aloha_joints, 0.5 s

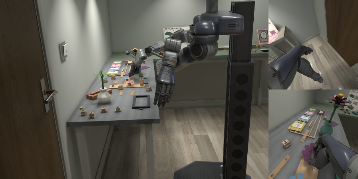R joints 61 81 -111 66 -141 51 -53, 608 -534 38, 49 5 -87, 11 -99 0, 11, tips 17 28 106, 18 65 108, 6 44 74, -10 40 66, -22 38 59. L joints -39 63 70 143 -73 -89 7, 284 384 188, 29 -2 -96, 9 -99 4, 96, tips 15 12 123, 21 -106 124, 4 -106 125, -13 -107 122, -28 -104 102. Torso joints 524. Base. Camera 152 1458 589, 20 -93 -32, -98 -19 -6
[-0.677, 1.101, 1.215, 2.498, -1.269, -1.545, 0.123, 1.00, 0.015, 0.012, 0.123, 0.021, -0.106, 0.124, 0.004, -0.106, 0.125, -0.013, -0.107, 0.122, -0.028, -0.104, 0.102, 1.072, 1.421, -1.929, 1.150, -2.453, 0.895, -0.920, 0.11, 0.017, 0.028, 0.106, 0.018, 0.065, 0.108, 0.006, 0.044, 0.074, -0.010, 0.040, 0.066, -0.022, 0.038, 0.059, 0.524, 0.000, 0.000, 0.000]

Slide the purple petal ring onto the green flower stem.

[-0.681, 1.100, 1.213, 2.497, -1.273, -1.544, 0.127, 1.00, 0.015, 0.012, 0.123, 0.021, -0.106, 0.124, 0.004, -0.106, 0.125, -0.013, -0.107, 0.122, -0.028, -0.104, 0.102, 1.049, 1.385, -1.943, 1.102, -2.480, 0.868, -0.903, 0.11, 0.017, 0.028, 0.106, 0.017, 0.065, 0.108, 0.006, 0.044, 0.074, -0.010, 0.040, 0.066, -0.021, 0.039, 0.059, 0.524, 0.000, 0.000, 0.000]
